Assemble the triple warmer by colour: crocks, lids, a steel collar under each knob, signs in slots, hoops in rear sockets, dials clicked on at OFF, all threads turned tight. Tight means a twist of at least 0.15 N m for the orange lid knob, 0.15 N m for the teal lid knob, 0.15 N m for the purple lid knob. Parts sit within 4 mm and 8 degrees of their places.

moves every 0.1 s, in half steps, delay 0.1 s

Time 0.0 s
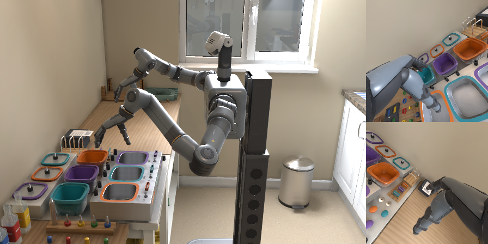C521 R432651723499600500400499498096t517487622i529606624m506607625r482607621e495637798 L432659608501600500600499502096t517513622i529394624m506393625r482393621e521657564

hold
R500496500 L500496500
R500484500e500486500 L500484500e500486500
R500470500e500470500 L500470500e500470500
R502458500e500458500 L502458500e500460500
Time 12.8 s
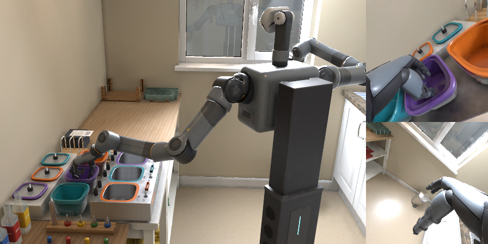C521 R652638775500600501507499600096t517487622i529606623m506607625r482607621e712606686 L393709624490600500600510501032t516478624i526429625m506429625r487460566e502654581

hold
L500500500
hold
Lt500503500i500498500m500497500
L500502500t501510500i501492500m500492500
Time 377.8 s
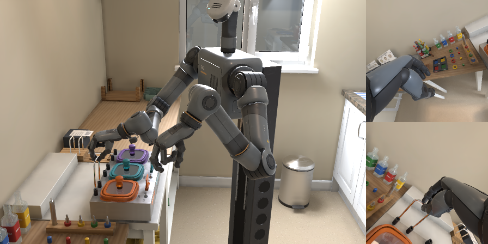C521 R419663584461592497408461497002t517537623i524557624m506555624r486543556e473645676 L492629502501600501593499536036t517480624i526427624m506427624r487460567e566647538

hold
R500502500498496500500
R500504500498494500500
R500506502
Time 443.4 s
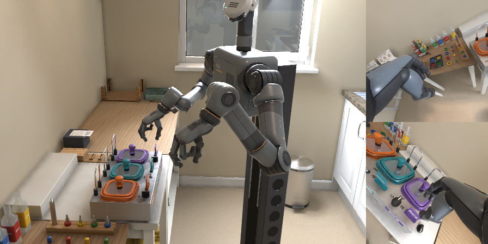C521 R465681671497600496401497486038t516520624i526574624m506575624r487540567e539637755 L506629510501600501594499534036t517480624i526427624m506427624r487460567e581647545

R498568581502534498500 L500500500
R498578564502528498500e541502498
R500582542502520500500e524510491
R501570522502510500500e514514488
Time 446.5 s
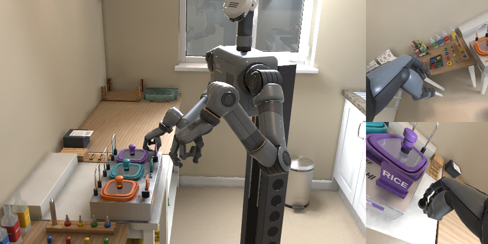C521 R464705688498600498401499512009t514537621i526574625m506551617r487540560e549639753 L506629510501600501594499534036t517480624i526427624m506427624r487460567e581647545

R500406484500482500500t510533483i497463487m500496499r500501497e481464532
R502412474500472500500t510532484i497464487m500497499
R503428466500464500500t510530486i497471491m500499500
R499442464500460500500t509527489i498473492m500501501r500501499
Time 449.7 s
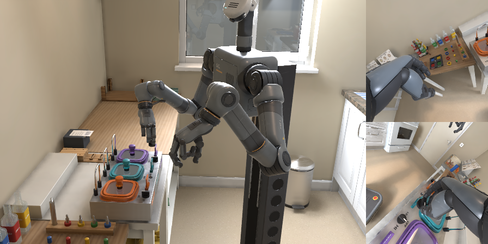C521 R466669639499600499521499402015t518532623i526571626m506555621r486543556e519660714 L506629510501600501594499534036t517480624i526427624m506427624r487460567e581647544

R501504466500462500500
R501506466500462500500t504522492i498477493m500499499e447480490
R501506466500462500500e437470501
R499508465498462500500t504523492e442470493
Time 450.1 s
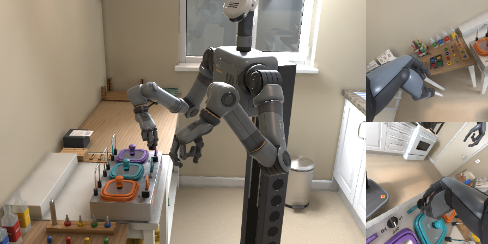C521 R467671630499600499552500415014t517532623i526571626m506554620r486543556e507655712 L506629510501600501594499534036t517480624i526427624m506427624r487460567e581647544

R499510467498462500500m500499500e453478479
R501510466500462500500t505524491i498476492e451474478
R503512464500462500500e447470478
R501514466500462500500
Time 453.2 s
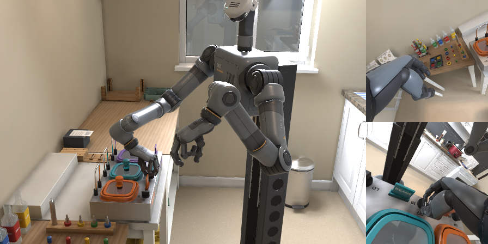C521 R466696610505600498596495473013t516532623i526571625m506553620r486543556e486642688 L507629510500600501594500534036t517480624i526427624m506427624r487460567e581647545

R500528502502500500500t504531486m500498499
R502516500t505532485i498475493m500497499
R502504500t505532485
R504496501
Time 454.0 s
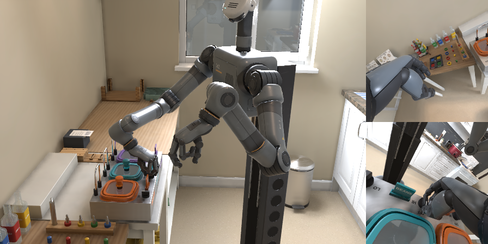C521 R466695611505600499596495472012t515534622i526573626m506552619r486543556e486642689 L506629510501600501594499534036t517480624i526427624m506427624r487460567e580647544

Rt504520493m500504502
Rt504519493i498482495
Rt503518494i499483496m500502501
Rt503519493
Rt503520493
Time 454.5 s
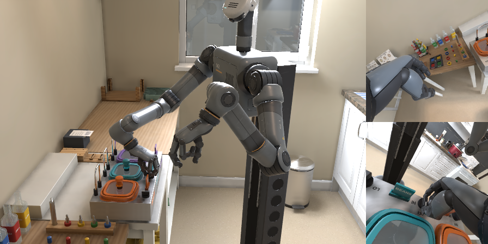C521 R466695611504600499596495472016t516532623i526572626m506556621r486543556e486642689 L506629510501600501594499534036t517480624i526427624m506427624r487460567e581647544

Rt502516495i499487497
R502496500t501505499i500495500
R502500500t500499500i500501500
Rt500499500i500501500m500501500
Rt500499499i500502499m500503500
R500500500t500498499i500502499m500503500
Rt500494500i500505500m500508501r500499502
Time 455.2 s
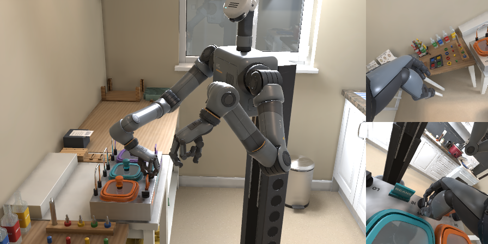C521 R466695611504600499596495473020t516529623i526574625m506558621r486543556e486642688 L506629510501600501594499534036t517480624i526427624m506427624r487460567e581647544

Rt501488500i501506499m500514502r500499505
Rt501491501i500503500m500513503r500499505
Ri500499499m500509502r500499505
R500496502i500496500m500505501r500499505
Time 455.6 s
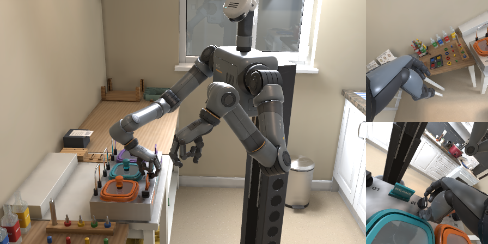C521 R467695611504600499596495473039t516519624i526578625m506572624r487542561e486642688 L506629510501600501594499534036t517480624i526427624m506427624r487460567e581647544

R500478502r500499505
R500454500
R500426500i500499500e476476515
R500408500e465462519
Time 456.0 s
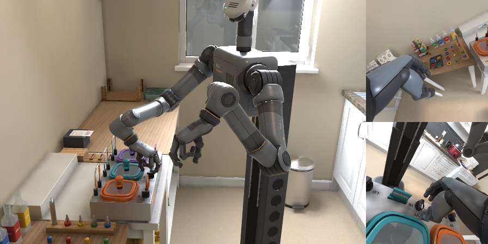C521 R466683611504600499596496473039t516519624i526575625m506574624r487541566e484640690 L506629510501600501594499534036t517480624i526427624m506427624r487460567e581647544

R499404504e458452522
R498410512e457446528
R498422538e468452550
R498434566e477456573
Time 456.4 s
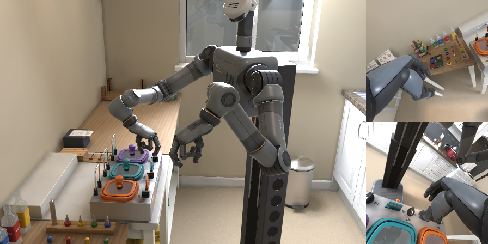C521 R467666614504600499596496473039t516519624i526575625m506575624r487541566e476629698 L506629510501600501594499534036t517480624i526427624m506427624r487460567e581647544

R499446587e487460587
R500456595e499466587
R499462589e502460581
R497468574e504458569
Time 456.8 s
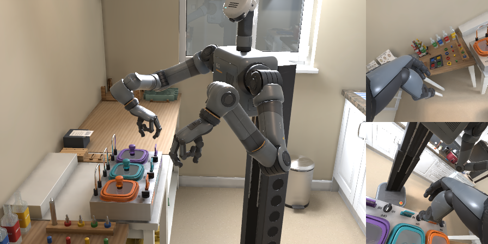C521 R466656633504600499596496473039t516519624i526575625m506575624r487541566e475620717 L506629510501600501594499534036t517480624i526427624m506427624r487460567e581647545

R498478550
R500488528
R500496512
hold
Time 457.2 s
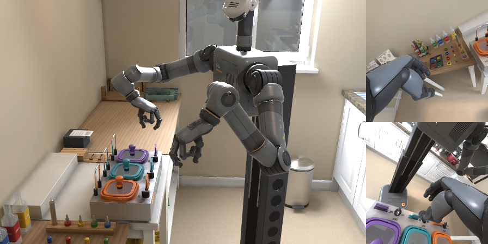C521 R466653641504600499596496473039t516519624i526575625m506575624r487541566e476617724 L506629510501600501594499534036t517480624i526427624m506427624r487460567e581647545

hold
hold
hold
hold
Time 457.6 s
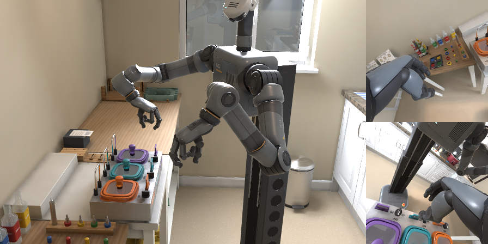C521 R466653641504600499596495473039t516519624i526575625m506575624r487541566e476617724 L506629510501600501594499534036t517480624i526427624m506427624r487460567e581647545

hold
hold
hold
hold
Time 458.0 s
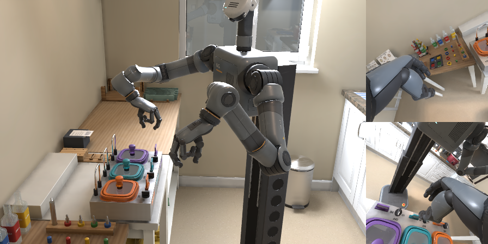C521 R466653641504600499596496473039t516519624i526575625m506575624r487541566e476617724 L506629510501600501594499534036t517480624i526427624m506427624r487460567e581647545

done
